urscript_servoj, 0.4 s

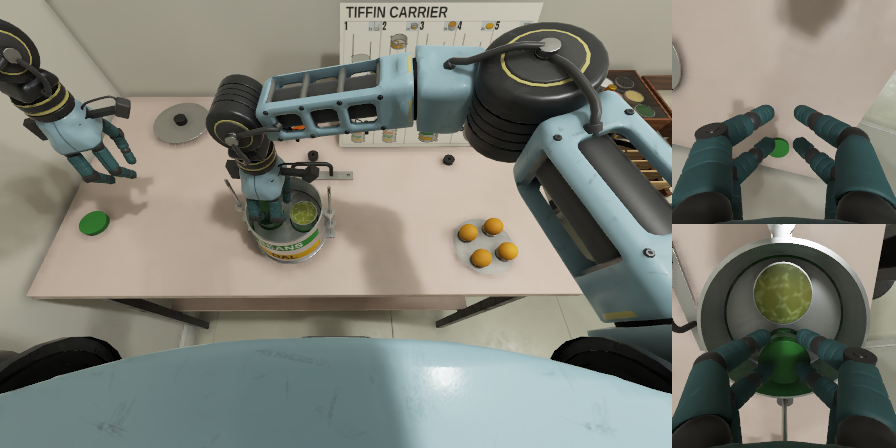R joints 94 -7 -104 80 -84 77 91, 393 119 107, 0 0 -100, -100 9 0, 23, tips 19 -20 131, 19 19 131, -19 19 130, -19 -18 130. L joints 103 78 -104 103 -88 87 -137, 443 400 161, 0 0 -100, -95 -32 0, 17, tips 18 17 131, 19 -17 131, -19 -17 131, -19 17 131. Torso joints 676. Base. Head 0 63. Camera 116 2 576, 45 0 -89, 0 -100 0
servoj([1.6333, -0.1197, -1.8064, 1.3893, -1.4653, 1.3442, 1.5824]) # right
rq_move(203) # right
set_thumb([0.019, -0.020, 0.131]) # right
set_index([0.019, 0.019, 0.131]) # right
set_middle([-0.019, 0.019, 0.130]) # right
set_ring([-0.019, -0.018, 0.130]) # right
servoj([1.7933, 1.3676, -1.8238, 1.8042, -1.5387, 1.5229, -2.3892]) # left
rq_move(216) # left
set_thumb([0.018, 0.017, 0.131]) # left
set_index([0.019, -0.017, 0.131]) # left
set_middle([-0.019, -0.017, 0.131]) # left
set_ring([-0.019, 0.017, 0.131]) # left
set_torso([0.676])
set_base([0.000, 0.000, 0.0000])
set_head([0.0001, 1.0981])

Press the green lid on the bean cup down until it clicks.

servoj([1.6033, -0.1317, -1.8295, 1.3635, -1.4829, 1.3203, 1.5638]) # right
rq_move(200) # right
set_index([0.019, 0.020, 0.131]) # right
set_middle([-0.019, 0.020, 0.132]) # right
set_ring([-0.019, -0.021, 0.132]) # right
servoj([1.7895, 1.3582, -1.8254, 1.7864, -1.5350, 1.5198, -2.3981]) # left
rq_move(215) # left
set_ring([-0.019, 0.018, 0.131]) # left
set_base([0.000, 0.000, 0.0002])
set_head([-0.0014, 1.0955])
